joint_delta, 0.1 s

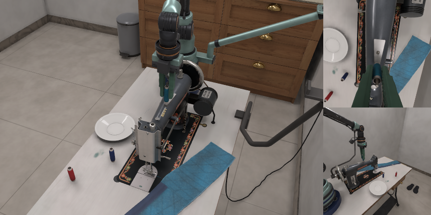R joints -11 -1 112 68 11, 345 64 232, 0 0 -100, 0 100 0, 16. Camera 1008 311 789, -70 -28 -66, -38 93 1

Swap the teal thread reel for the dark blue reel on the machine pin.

R500485465550500495
